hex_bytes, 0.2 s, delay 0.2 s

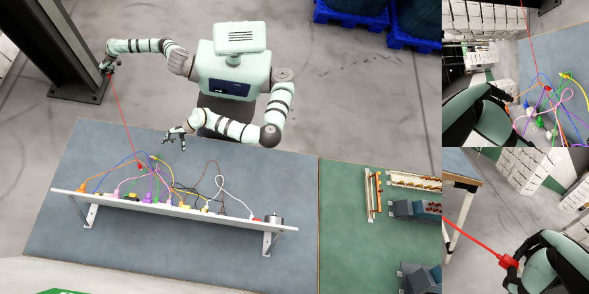R -601 1267 927, 4 99 -15, -96 0 -27, 2, tips 14 28 90, 16 48 92, 5 38 53. L -153 1038 394, -23 71 -67, 95 0 -32, 60, tips 13 10 103, 13 -89 104, 5 -37 62. Base. Camera 1290, 6 93 35, 100 -6 0

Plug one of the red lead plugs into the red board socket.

7C87EA7F38057E5822FFF8008008008008008008008008008008008008008008003F9800800800800800800800800800800800800
